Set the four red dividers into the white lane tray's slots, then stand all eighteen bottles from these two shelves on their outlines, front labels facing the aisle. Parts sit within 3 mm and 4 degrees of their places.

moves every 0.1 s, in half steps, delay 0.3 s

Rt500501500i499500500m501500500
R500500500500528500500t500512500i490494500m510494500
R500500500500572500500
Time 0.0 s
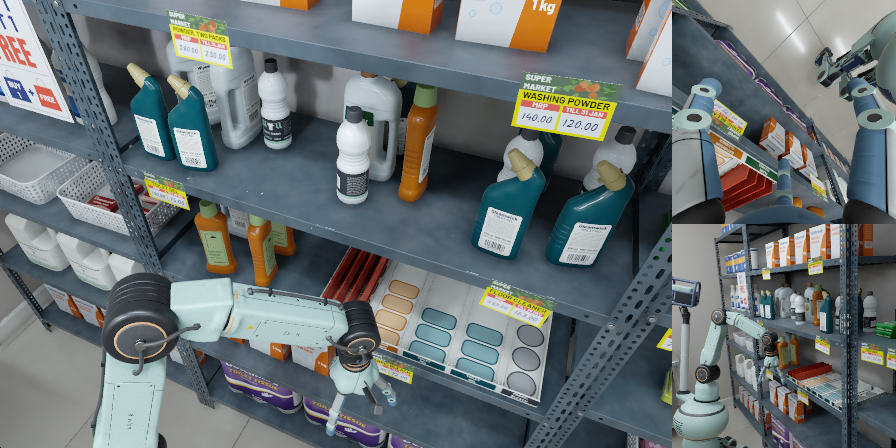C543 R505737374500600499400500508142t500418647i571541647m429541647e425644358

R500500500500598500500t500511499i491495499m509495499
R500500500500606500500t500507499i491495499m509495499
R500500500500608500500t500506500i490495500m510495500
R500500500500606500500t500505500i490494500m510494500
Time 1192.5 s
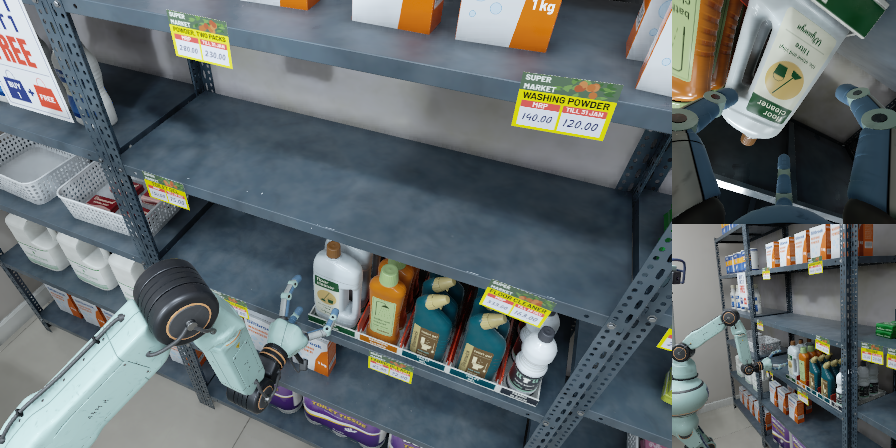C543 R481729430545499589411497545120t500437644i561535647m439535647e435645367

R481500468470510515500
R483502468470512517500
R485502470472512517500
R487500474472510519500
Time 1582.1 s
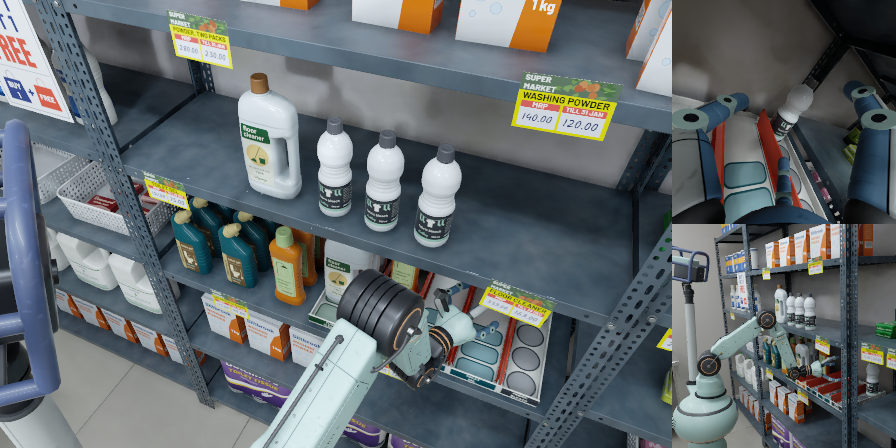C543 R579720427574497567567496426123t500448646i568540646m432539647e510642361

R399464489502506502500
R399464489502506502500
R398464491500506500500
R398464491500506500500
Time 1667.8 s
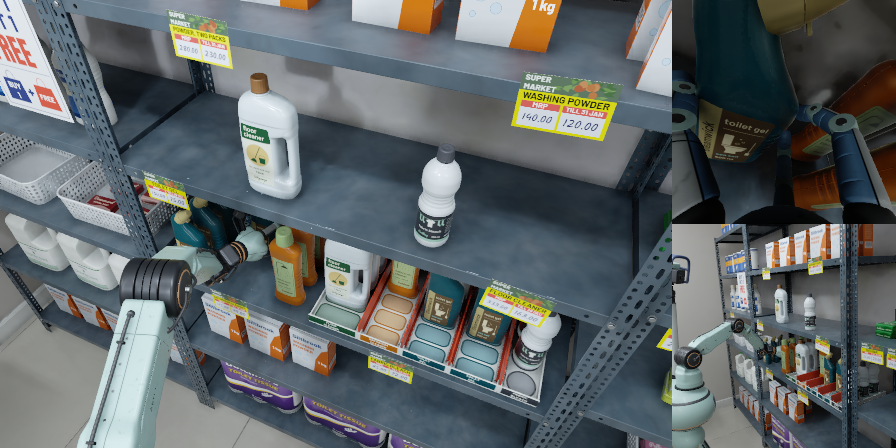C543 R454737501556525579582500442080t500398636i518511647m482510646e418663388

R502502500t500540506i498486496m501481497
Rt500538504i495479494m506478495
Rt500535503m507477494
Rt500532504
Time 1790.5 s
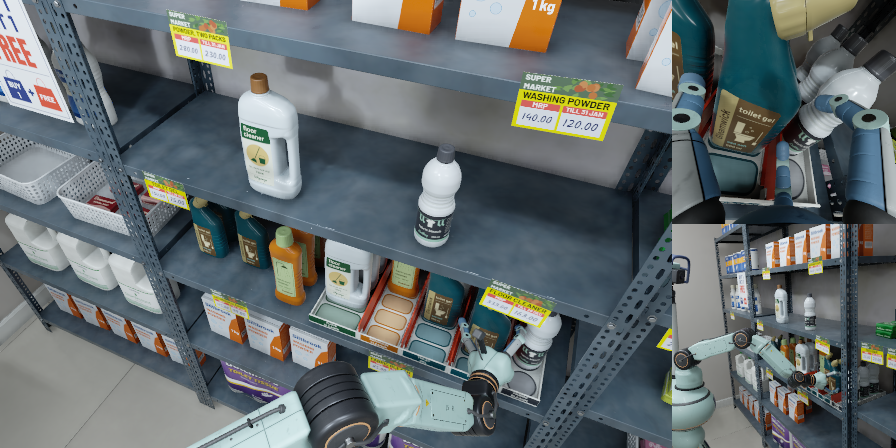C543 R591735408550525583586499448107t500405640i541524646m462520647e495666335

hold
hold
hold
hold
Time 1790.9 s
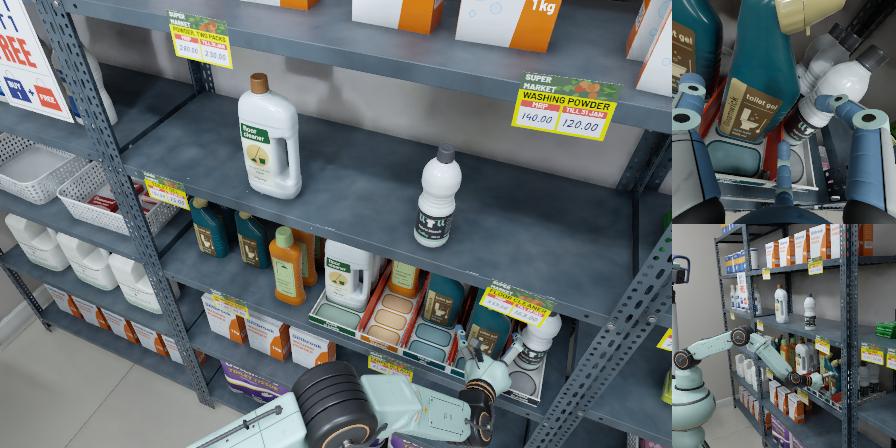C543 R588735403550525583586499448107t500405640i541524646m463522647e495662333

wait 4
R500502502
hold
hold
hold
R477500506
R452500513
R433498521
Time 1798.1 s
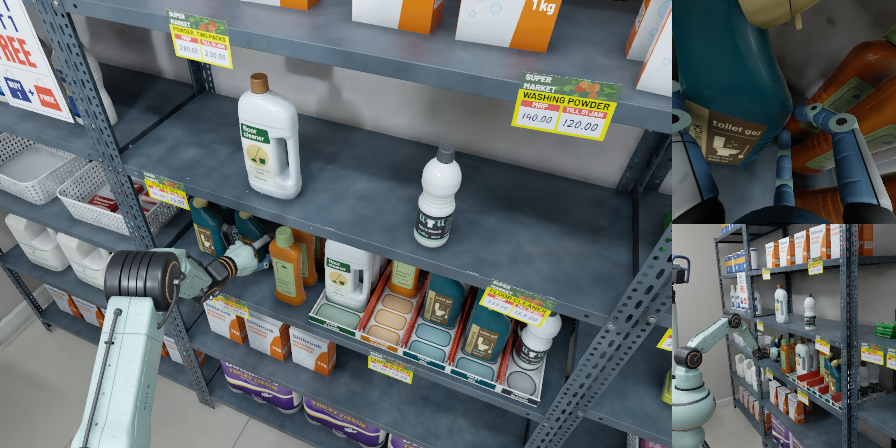C543 R448737489554525580583501444086t500391630i519511647m481511647e416654384

Rt500532508i498493498m501493499
Rt500532507i496487497m501487498
Rt500534505i495479494m503480496
Rt500534504i491477492m506478494
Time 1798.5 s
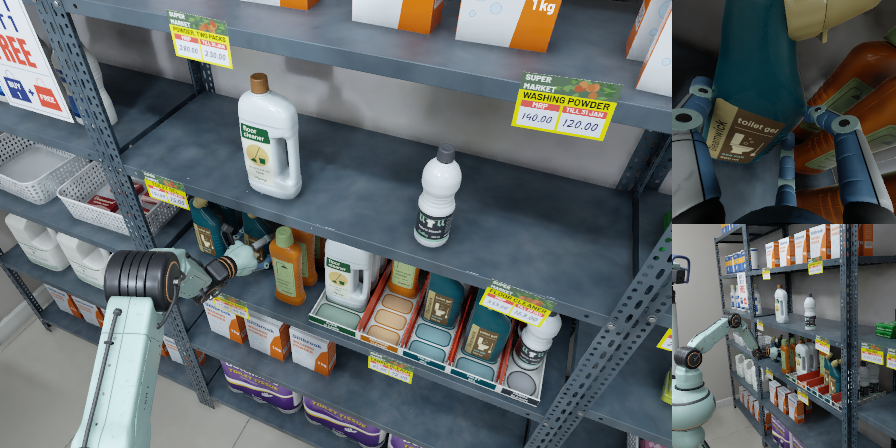C543 R448737489554525580583501444075t500415644i520517648m482517647e416654384

Rt500535504m510477491
hold
hold
R500498500
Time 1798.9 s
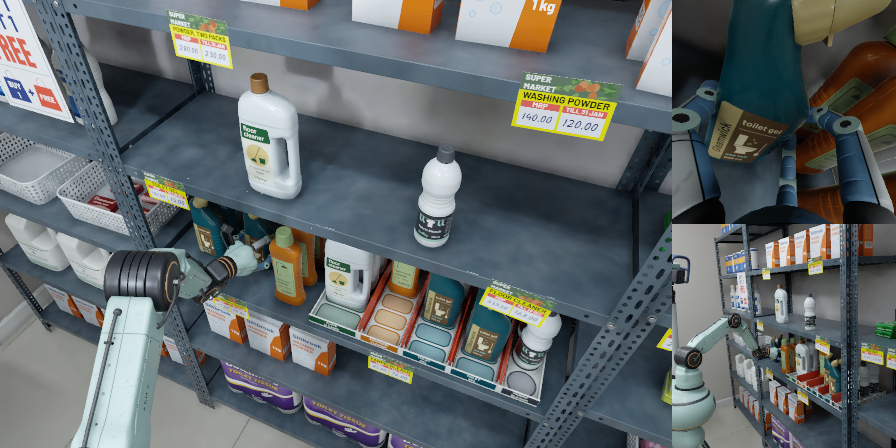C543 R448737489554525580583501444073t500420645i520519648m482519648e416654384

R500494500
R498488500500500498500
R496480500500500496500
R494470499500500496500
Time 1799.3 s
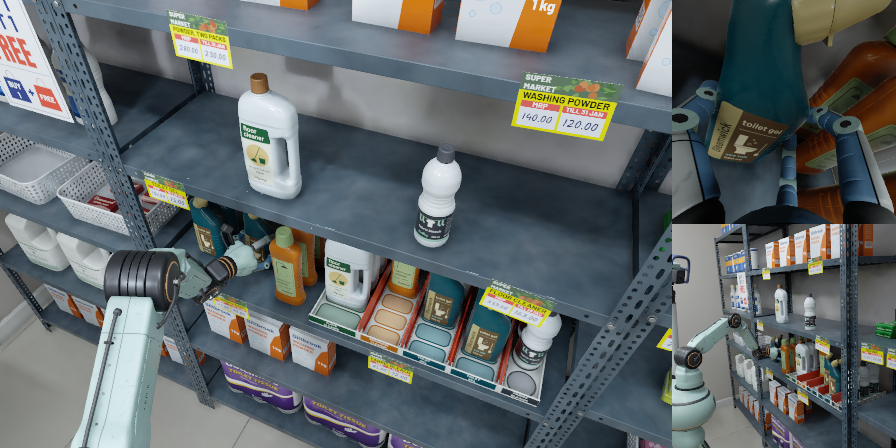C543 R448737489554525580583501444073t500420645i520519648m482519648e416654384

R494470499500500496500
R496478500
R498490500502500500500
hold
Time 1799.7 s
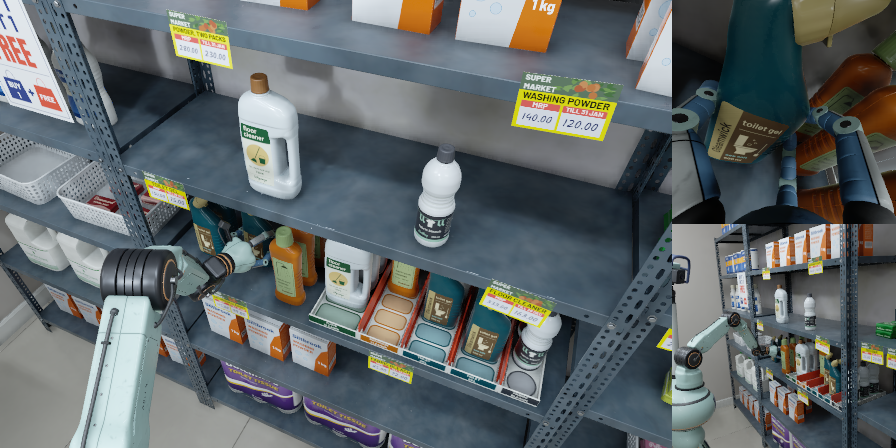C543 R448732489555524580583498444073t500420645i519519648m482519648e415652383

R500498498502500500500
hold
R498498496
R496496477
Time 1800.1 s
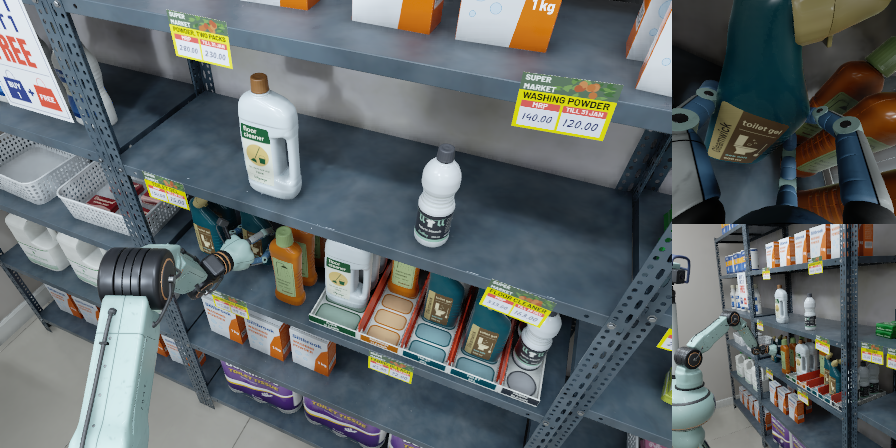C543 R447731489555523580583497444073t500420645i519519648m482519648e415650382

R493494453
R490492426
R488490408
R491488400
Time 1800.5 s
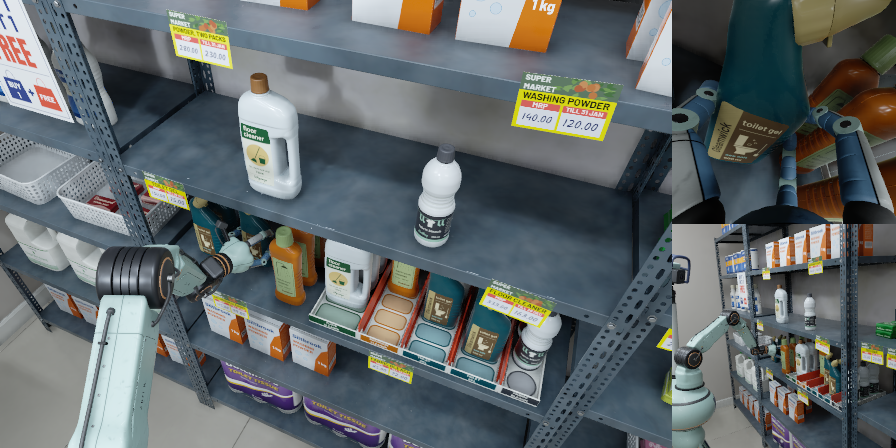C543 R447731485555523580583497444073t500420645i519519648m482519648e414649382

R499488399500498500500
R514490407
R529490417
R548488427
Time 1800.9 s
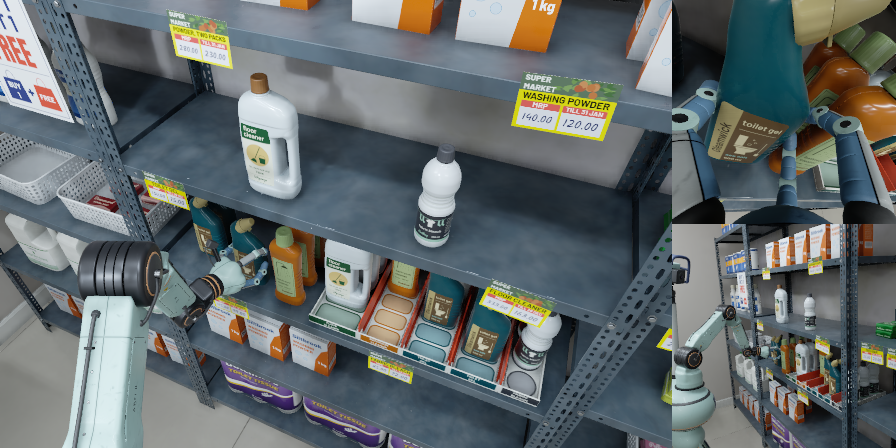C543 R444729466554523581583498445073t500420645i519519648m482519648e413639376

R565488435
R581486442
R590486451
R593486460502502500500
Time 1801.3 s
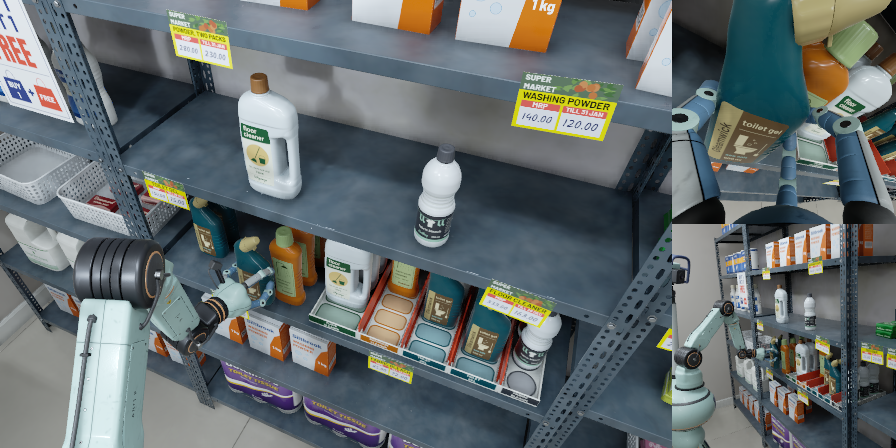C543 R452727448553523581584497446073t500420645i519519648m482519648e418632369

R594486464
R600484469
R602484473
R602486473500502500500
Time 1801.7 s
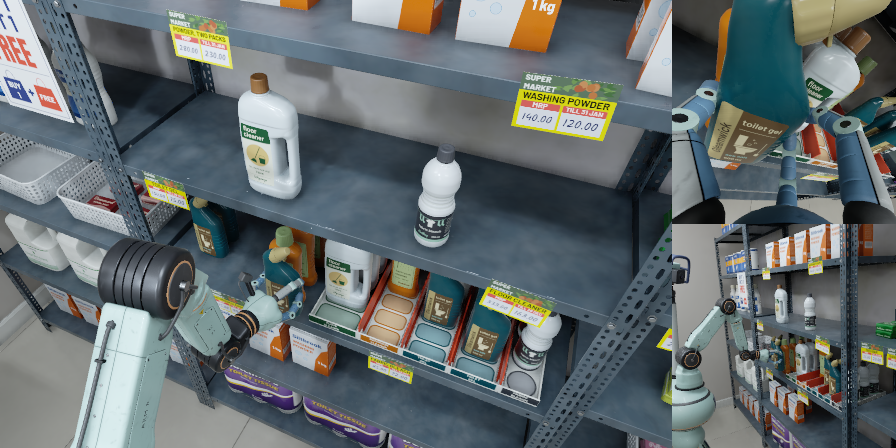C543 R472725438554523581584497445073t500420645i519519648m482519648e430628364

R600486473
R593486476502502500500
R583488479
R579490480
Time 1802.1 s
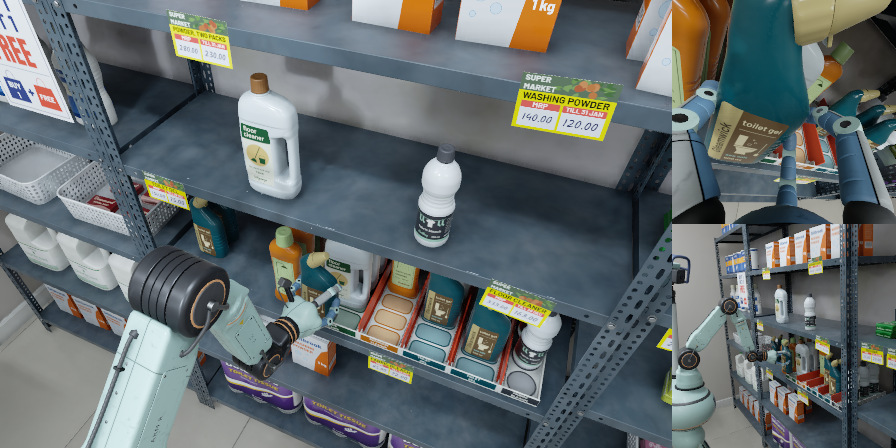C543 R494722431554523581583497445073t500420645i519519648m482519648e443626357

R577492480
R579492480500502500500
R581494481
R585494479
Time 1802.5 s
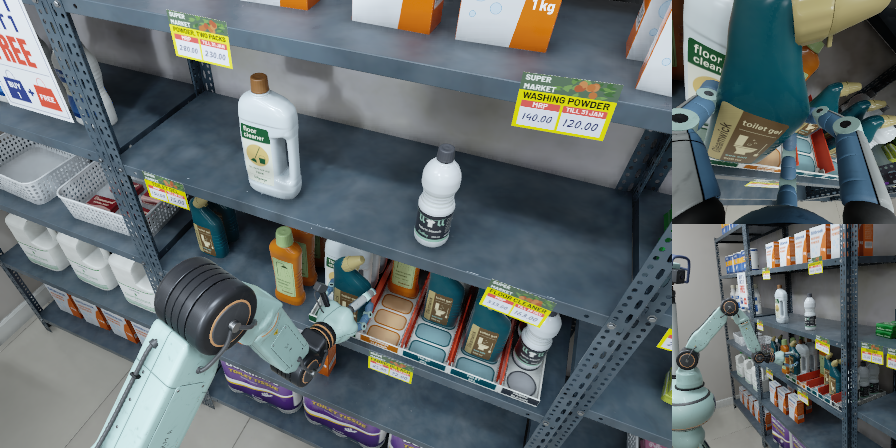C543 R513720427555522581583497444073t500420645i519519648m482519648e453627351

R589494478
R591496478502502500500
R589500478
R581506481
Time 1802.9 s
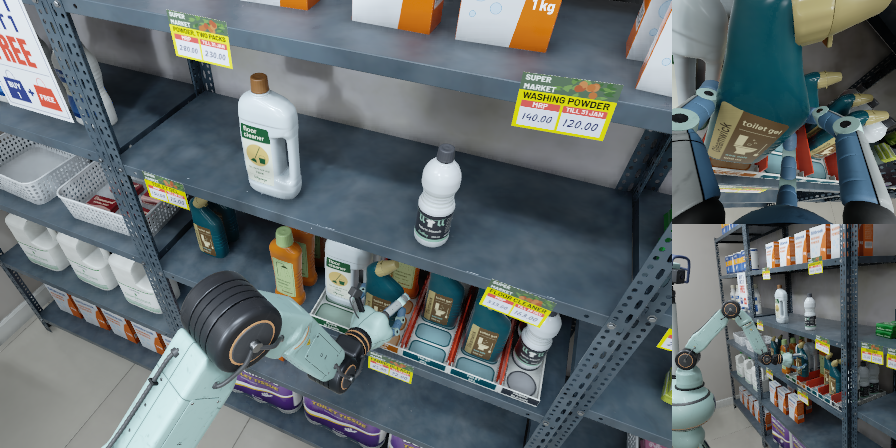C543 R532719422555523580583496444073t500420645i519519648m482519648e462629347

R572510484
R562520487
R549526493
R533536510
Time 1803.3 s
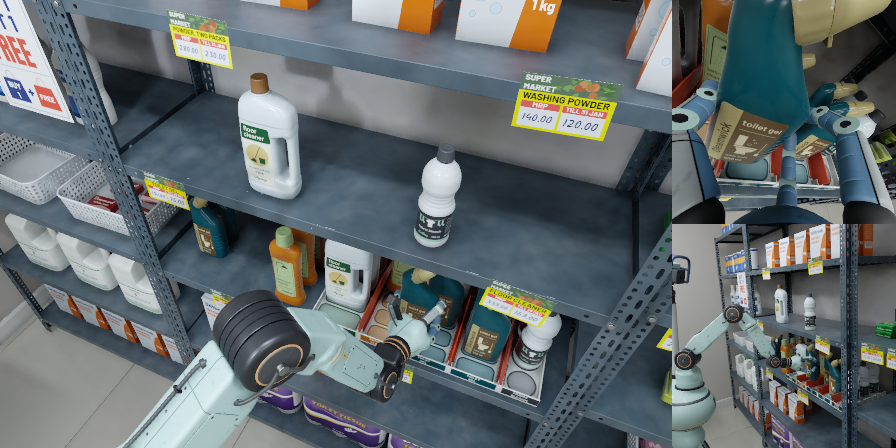C543 R551720418556522580582496443073t500420645i519519648m482519648e471635343

R521540524
R515540530
R510530523
R505514513
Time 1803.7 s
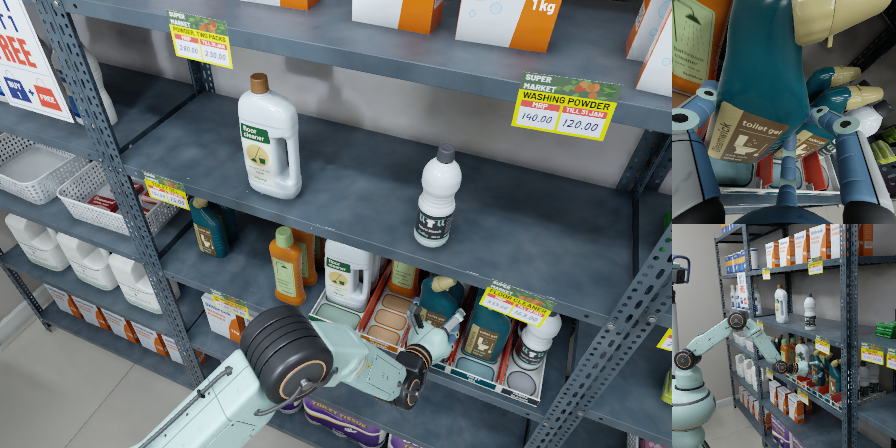C543 R561727418556522580582496443073t500420645i519519648m482519648e479643343

R500502504
hold
hold
hold
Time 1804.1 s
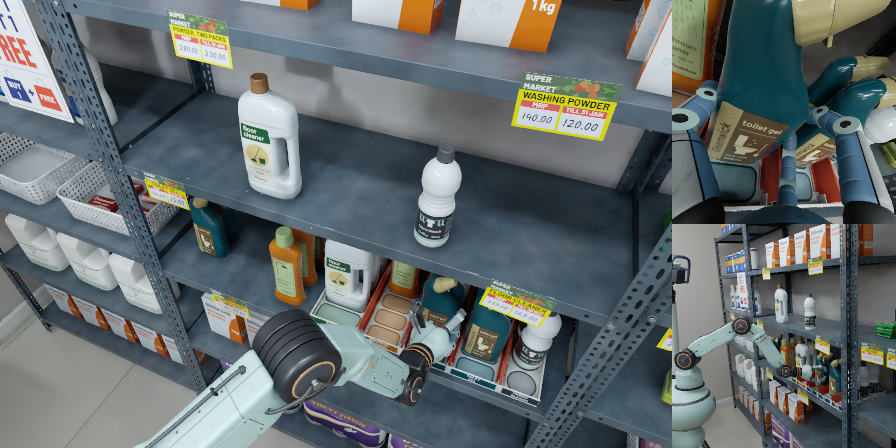C543 R563733423556522580582496443073t500420645i519519648m482519648e481650347

hold
hold
hold
hold
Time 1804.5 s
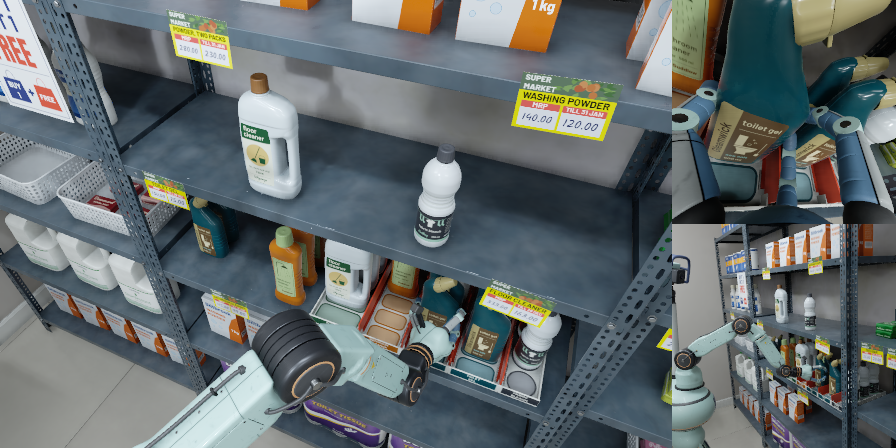C543 R563733423556522580582496443073t500420645i519519648m482519648e481651347

R498496498
hold
hold
hold
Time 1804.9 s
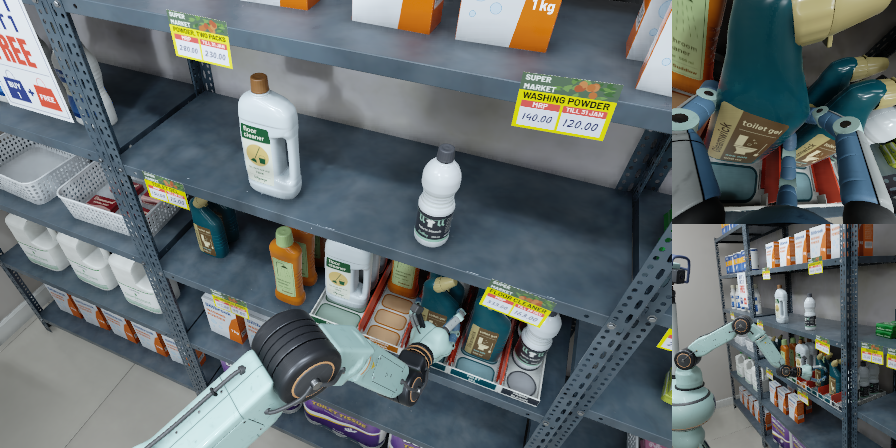C543 R563733423556522580582496443073t500420645i519519648m482519648e481650347

R504502504500498500500
R507506509500496500500
R507510509
R505510507
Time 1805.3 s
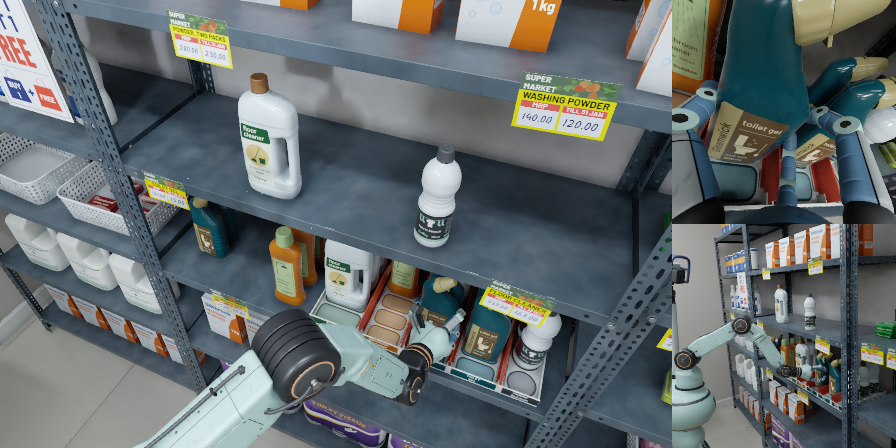C543 R563733423556522580582496443073t500420645i519519648m482519648e481650347

hold
hold
R498498500
hold
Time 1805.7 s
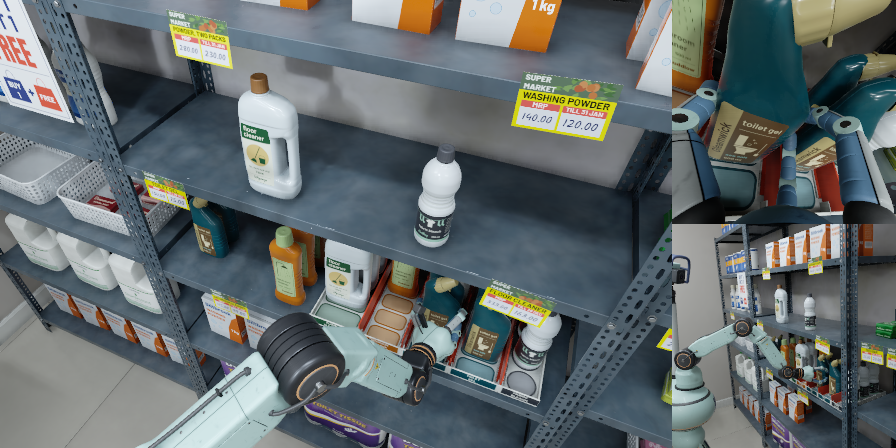C543 R564735425555523580583496445073t500420645i519519648m482519648e483653347

hold
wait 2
R500498502502498500500
R500502504
R500504502500498502500
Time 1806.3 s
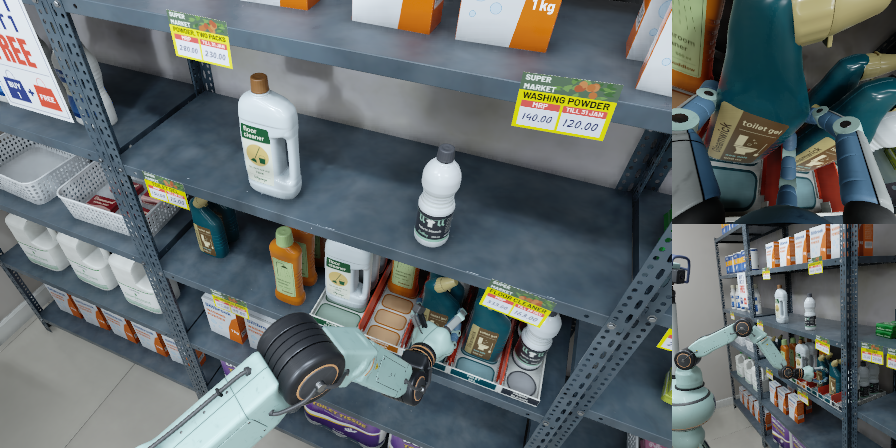C543 R564735425555522580583496444073t500420645i519519648m482519648e483654348

R498502500
R498500498
hold
hold
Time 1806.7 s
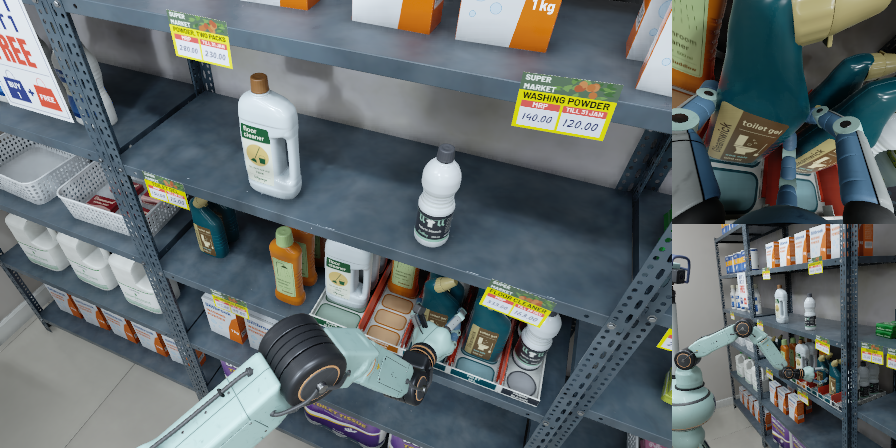C543 R564736426554523581584496446073t500420645i519519648m482519648e483655348

Rt500493499i513508500m487508500
Ri513507500m487506500
Rt500493499m487506500
R500504500t500491497i514507499m486507500
R500504500500500498500t500491497i507502500m490504500
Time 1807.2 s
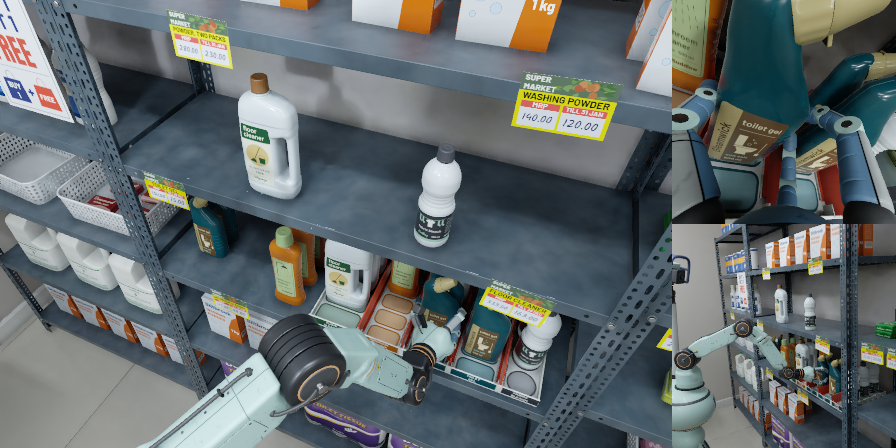C543 R564736425554523581584496446079t500418644i522521648m479521647e483655348

Rt500492497i504498500m493499500
R500500500500500500500t500494497i500495499m497496499
Rt500498499m498494499
Rm497493498
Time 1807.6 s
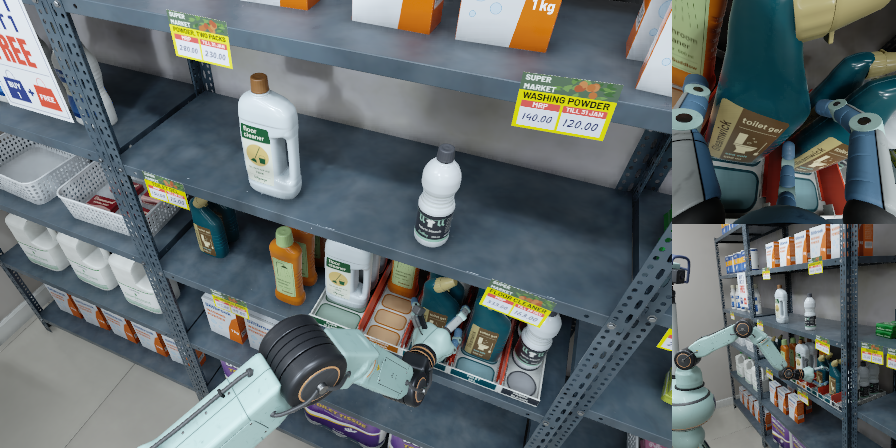C543 R564737425554522581584495446108t500406641i537528648m464528648e484655348

Rt500501500i500499500m495493498
Rm494496499
Rt500501500m494501500
Rm497506502
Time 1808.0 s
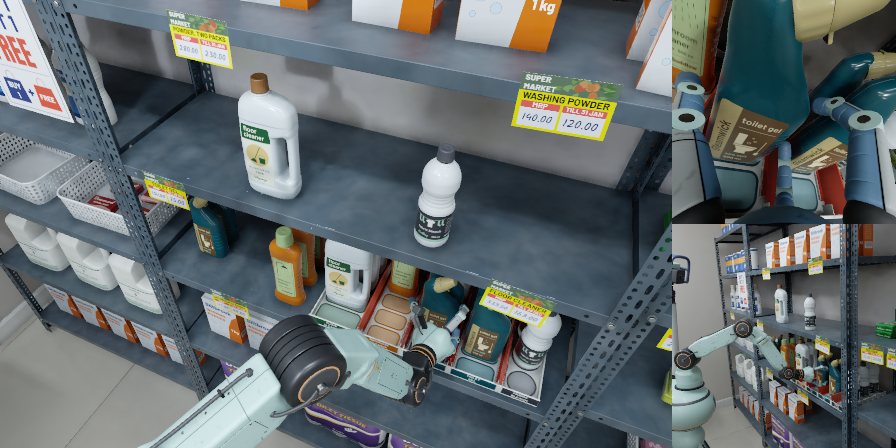C543 R564736425554522581584496446106t500403640i536523647m463521646e484655348

Rm501511503
R502500502m505513503
Rm507514502
Rm507510500
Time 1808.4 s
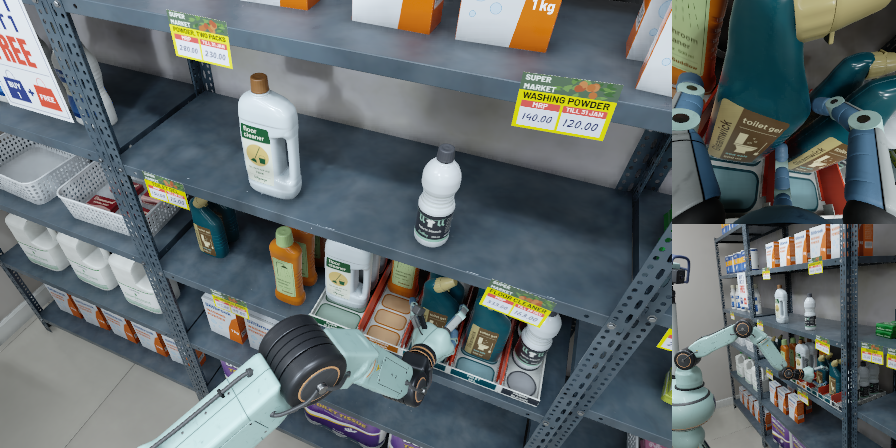C543 R564737425554522581584496446107t500404640i536523647m459521646e483655348

Rm502499499
Ri501499500m498491498
Rt500501501m495489499
R495498491m496492499
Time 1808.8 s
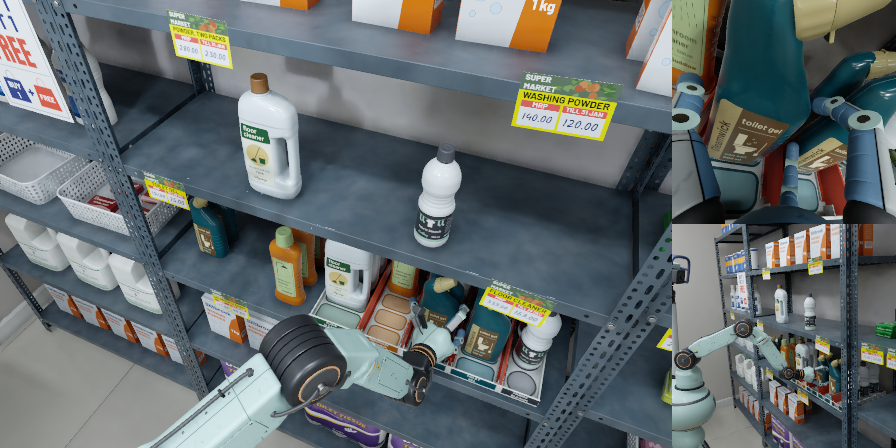C543 R564737425554522581584496446109t500404640i536523647m466535649e484655348

R487494474
R476494461m496496499
R467498454m498499499
R450498462500500502500m499500500
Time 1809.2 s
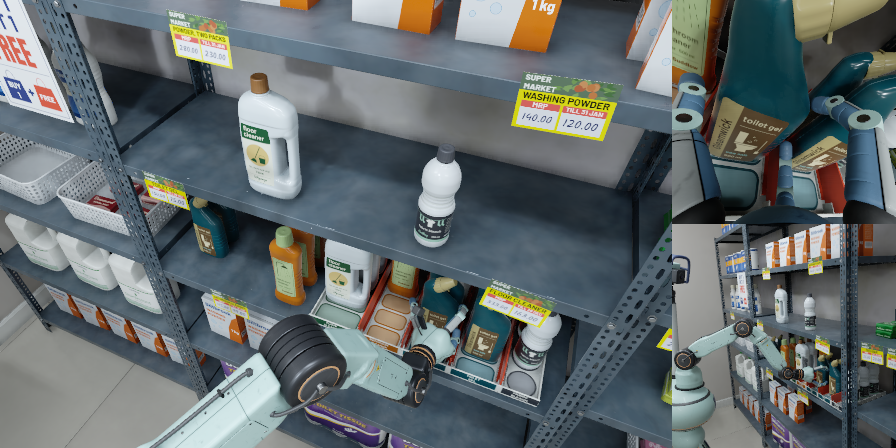C543 R563736424554522581584496446105t500405641i537522647m463523647e483655348

R428498480
R409498500
R402500515500500502500
R405500524
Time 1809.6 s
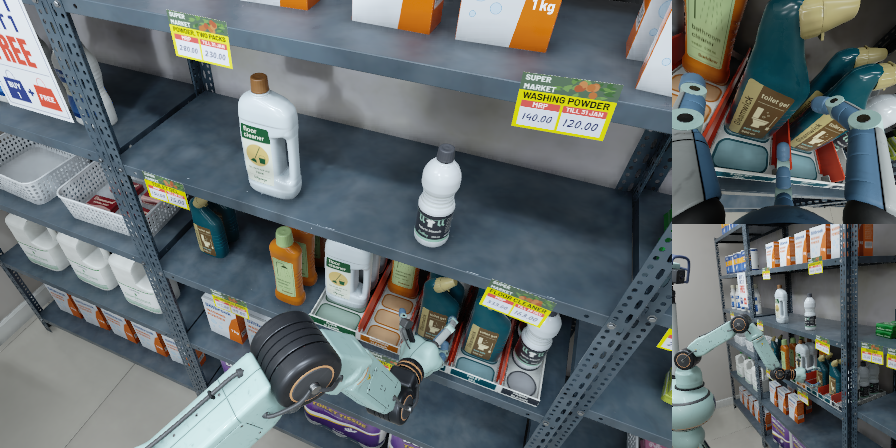C543 R554736415554523581584497446106t500405641i537522647m460522646e482648344

R413500527
R414500529
R408500532
R404500534
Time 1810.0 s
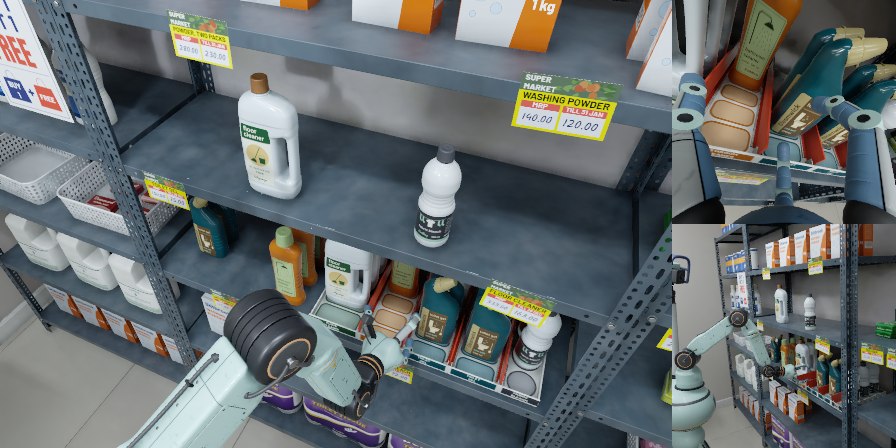C543 R535735418554523581584497446106t500405641i537522647m460522647e473642349

R400502535
R400502535
R400502535
R402502535500498502500
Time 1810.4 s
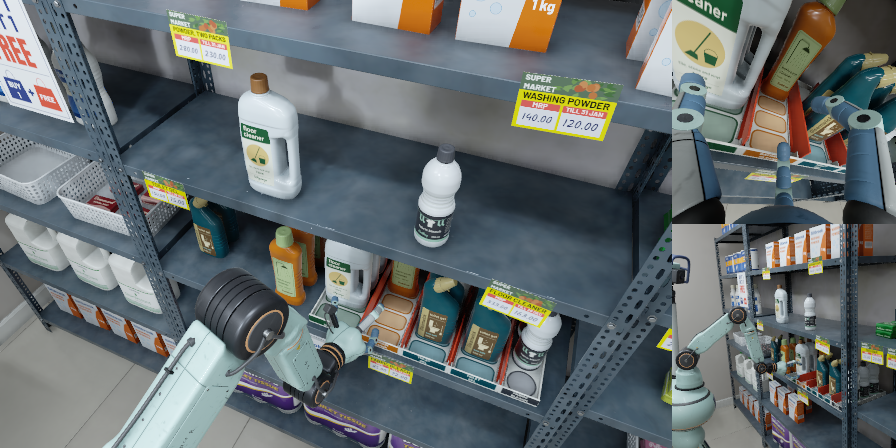C543 R512736426553523581584498446106t500405641i537522647m460522647e463638357

R402502535
R401502537
R401502539
R401502539
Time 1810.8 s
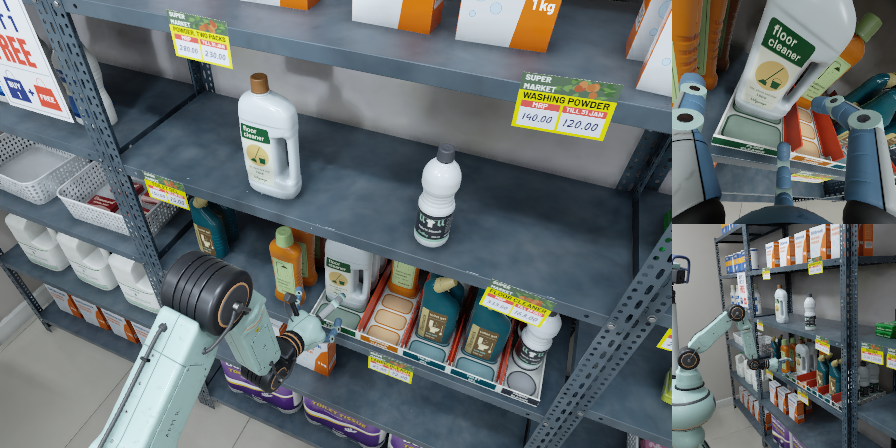C543 R490736434553524582584498446106t500405641i537522647m460522647e449637365

R401502539500502502500
R401502541
R401502543
R401502541
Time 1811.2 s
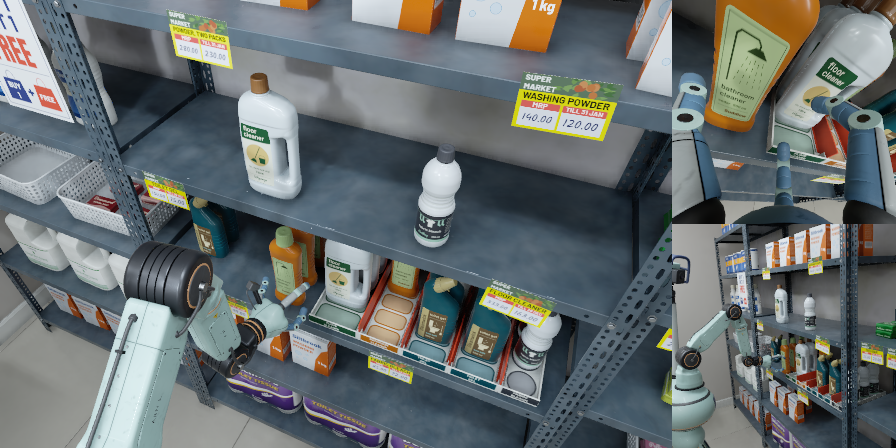C543 R468736443553524582584499446106t500405641i537522647m460522647e434637371

R401502541
R401502543498500502500
R403502544
R401500543
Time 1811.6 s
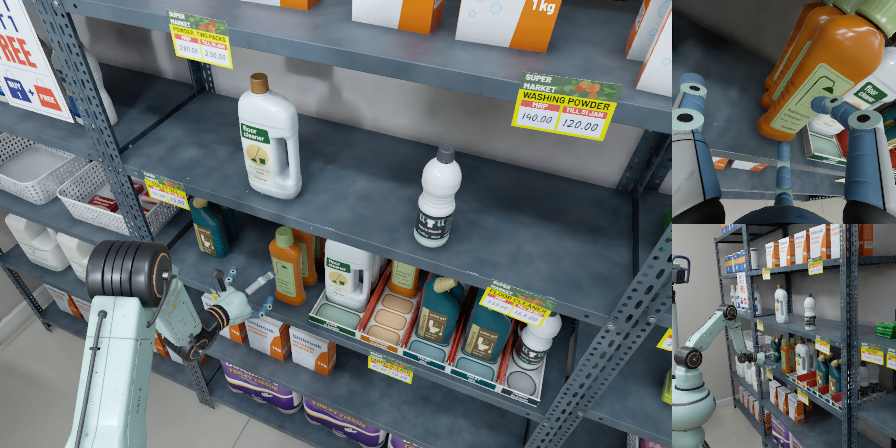C543 R446737452553524581584499445106t500405641i537522647m460522647e417639375

R403500544
R406502548
R414502553
R432500553500500502500
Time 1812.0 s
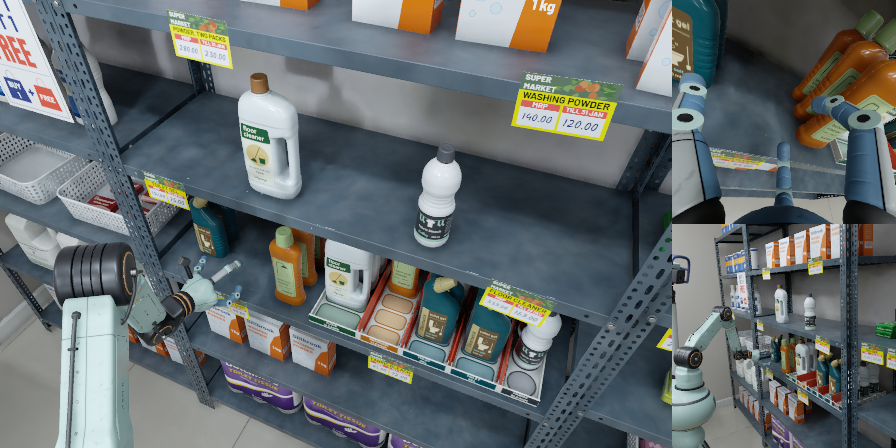C543 R425737462553525581584499445106t500405641i537522647m460522647e403642377

R457500546
R479500530
R493500513
R500500502
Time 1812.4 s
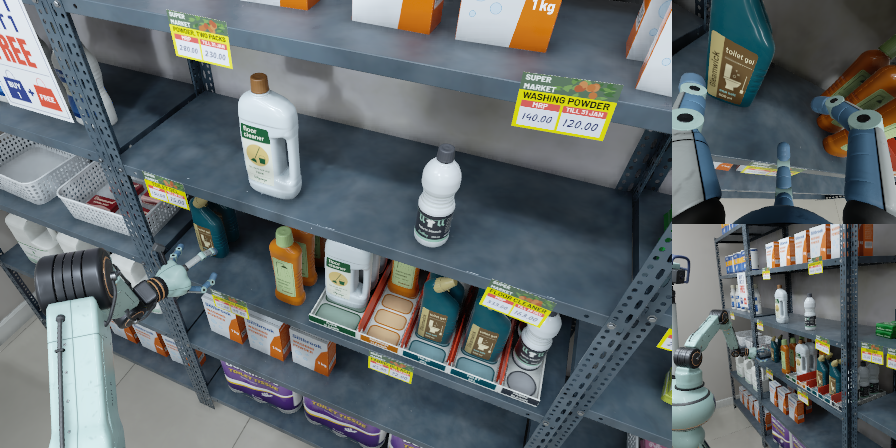C543 R408737473554526580583500444106t500405641i537522647m460522647e392648379

R502500498500500502500
hold
R500500500
Rt500495497i488493501m513493501
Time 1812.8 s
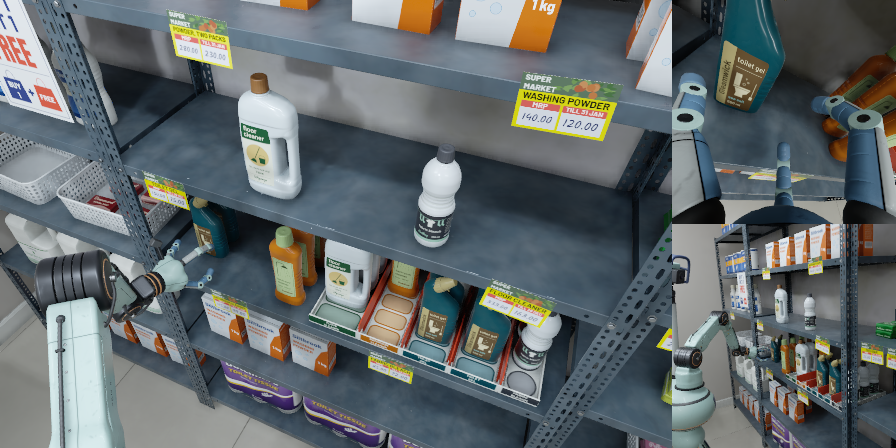C543 R406737476553526581583500445106t500405641i537522647m460522647e391650379

Rt500482486m512494501
Rt500481485i488493501m513493501
Ri488493499m513493499
Rm511494499
Rt500499499
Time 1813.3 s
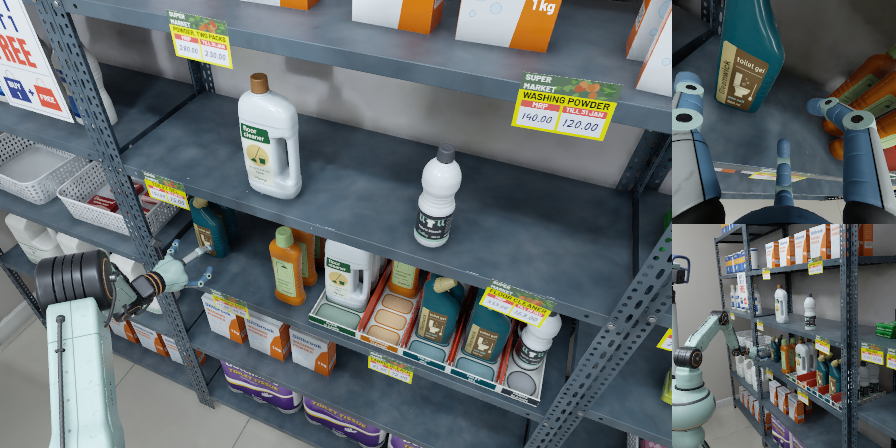C543 R406737476553526580583500445099t500399637i530517648m468518648e391650379

hold
hold
hold
hold
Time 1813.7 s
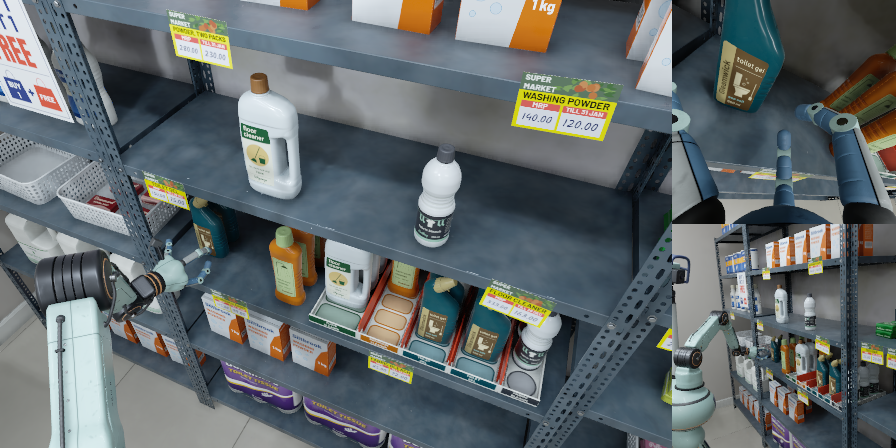C543 R406737476553526580583500445090t500386625i519511647m481511647e391650379

R502500518
R506500537
R506500551
R508498557502500500500
R514498554
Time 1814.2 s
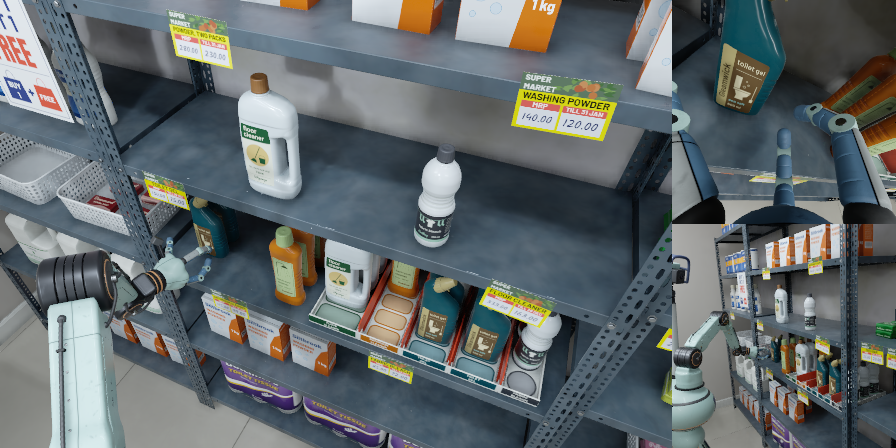C543 R407737479553526580583501445088t500386626i518511647m482510647e391651380

R519498548
R521498543500500500500
R522500539
R521500532
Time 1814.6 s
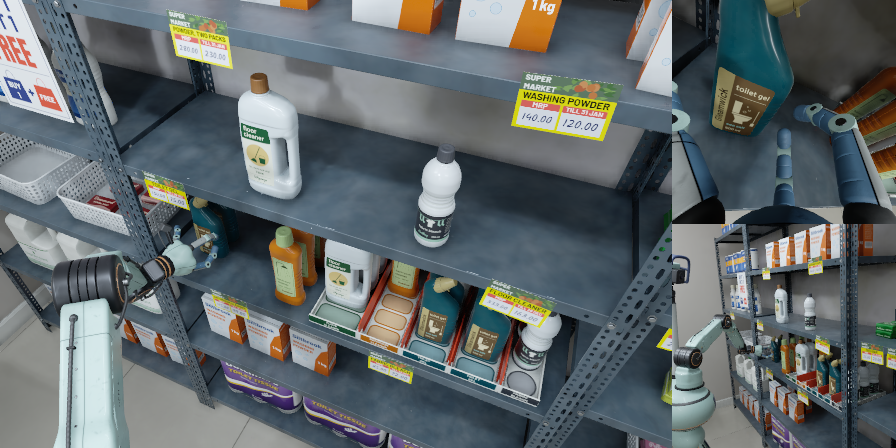C543 R409737491554526580583501444088t500386626i518511647m482510647e393657383

R517500526
R511500513
R504500504
hold
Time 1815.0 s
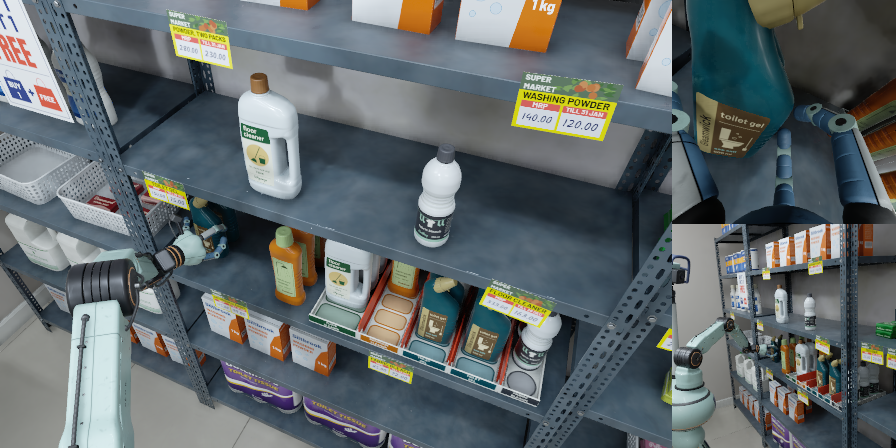C543 R414736499554526580583501444088t500386626i518511647m482510647e395662386

hold
Rt500514512
Rt500529520
Rt500525516
Rt500526513
